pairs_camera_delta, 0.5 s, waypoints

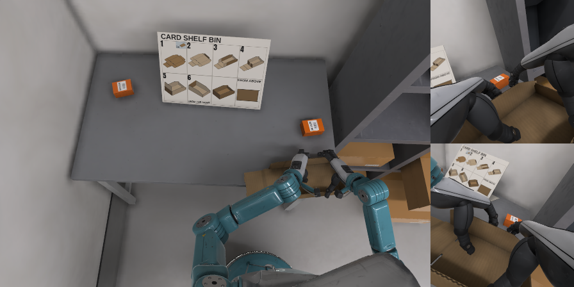R 397 116 1139, -34 34 88, -2 -93 36, 96, tips 16 -33 110, 21 124 112, 4 124 113. L 340 95 1152, 45 27 85, -12 96 -25, 68, tips 16 -5 124, 21 -89 125, 4 -88 125. Base. Camera 1167, -1 -37 -93

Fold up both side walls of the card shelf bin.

R: position x=+3 y=+1 z=-1 rotation rx=+0.3 ry=+0.0 rz=+0.2 thumb thumb_x=-1 thumb_y=+5 thumb_z=+4 index index_x=+0 index_y=-4 index_z=+2 middle middle_x=+0 middle_y=-1 middle_z=+1 | L: position x=+1 y=+1 z=+0 rotation rx=+0.0 ry=+0.6 rz=+0.9 grip=-2 thumb thumb_x=+0 thumb_y=+0 thumb_z=+0 index index_x=+1 index_y=+5 index_z=+0 | base forward=+0 left=+0 turn_left=+0.0
